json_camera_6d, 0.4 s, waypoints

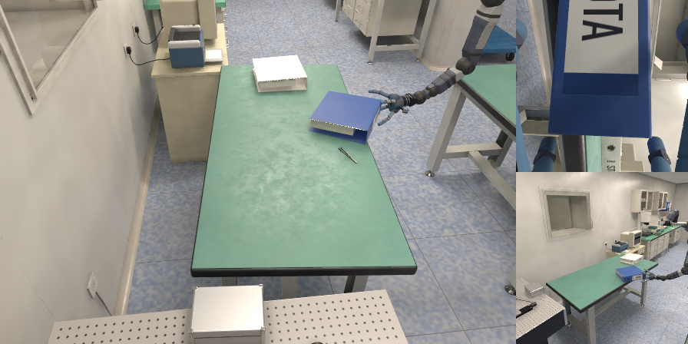R 608 -334 1980, -96 23 -13, -24 -97 10, 150, tips 0 -89 145, 89 0 145, 0 89 145, -89 0 145. Base. Camera 1049, 0 -77 -64
{"arm": {"position": [0.608, -0.334, 1.980], "rotation": [0.101, -0.126, -0.987, -0.243, -0.965, 0.098], "gripper": 0.150, "thumb": [0.000, -0.089, 0.145], "index": [0.089, 0.000, 0.145], "middle": [0.000, 0.089, 0.145], "ring": [-0.089, 0.000, 0.145]}, "base": [0.000, 0.000, 0.000]}

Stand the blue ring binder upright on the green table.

{"arm": {"position": [0.570, -0.327, 1.974], "rotation": [0.137, -0.136, -0.981, -0.208, -0.972, 0.106], "gripper": 0.150, "thumb": [0.000, -0.089, 0.145], "index": [0.090, 0.000, 0.145], "middle": [0.000, 0.090, 0.145], "ring": [-0.090, 0.000, 0.145]}, "base": [0.000, 0.000, 0.000]}
